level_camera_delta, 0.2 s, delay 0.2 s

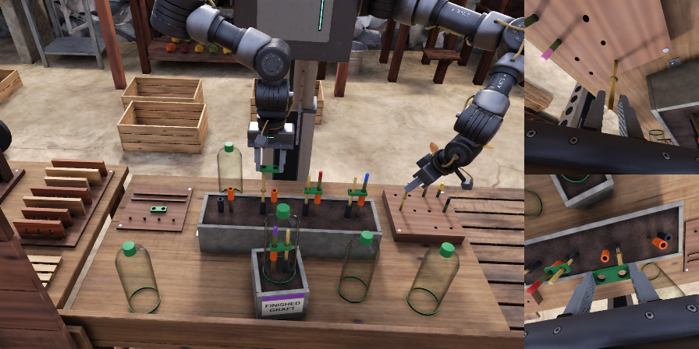R 30 638 816, 0 100 0, -100 0 5, 49. L 453 764 892, -31 89 34, -74 0 -67, 20. Base. Camera 1689, 1 63 77, 100 -2 0

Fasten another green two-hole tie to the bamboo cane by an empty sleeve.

R501538501500499500494 L494515506500500500500 B500500500
